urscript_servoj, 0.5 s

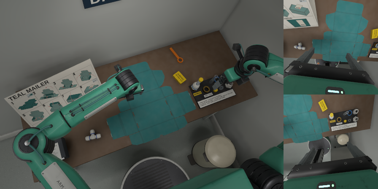R joints 126 74 -109 122 -73 98 -132, 443 -371 380, 0 0 -100, 0 -100 0, 110. L joints 93 26 -92 101 89 -85 71, 571 39 263, 7 -6 -100, -8 -100 6, 110. Torso joints 701. Base. Camera 270 161 1163, 30 -19 -94, -36 -93 8
servoj([2.1952, 1.2864, -1.8976, 2.1299, -1.2817, 1.7123, -2.3057]) # right
rq_move(0) # right
servoj([1.6168, 0.4512, -1.5972, 1.7658, 1.5523, -1.4757, 1.2394]) # left
rq_move(0) # left
set_torso([0.701])
set_base([0.000, 0.000, 0.0000])

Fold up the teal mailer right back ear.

servoj([1.6179, 0.4576, -1.6092, 1.7658, 1.6058, -1.5422, 1.3005]) # left
set_base([0.000, 0.000, -0.0003])
